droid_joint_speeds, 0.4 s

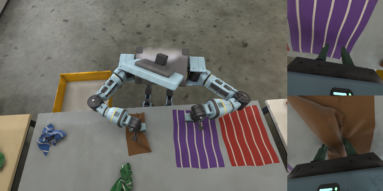R joints 121 37 -87 110 90 -88 64, 483 -127 816, -2 8 -100, 14 -99 -8, 53. L joints 129 55 -78 127 102 -101 79, 410 232 909, -1 0 -100, 11 -99 0, 39. Torso joints 295. Base. Camera 767 -11 2000, -44 -9 -89, -10 99 -5

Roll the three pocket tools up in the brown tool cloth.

[-0.06, 0.13, 0.07, 0.01, 0.07, 0.09, -0.13, 0.63, 0.00, 0.00, 0.00, 0.00, 0.00, 0.00, 0.00, 0.64, 0.001, 0.000, 0.000, 0.000]
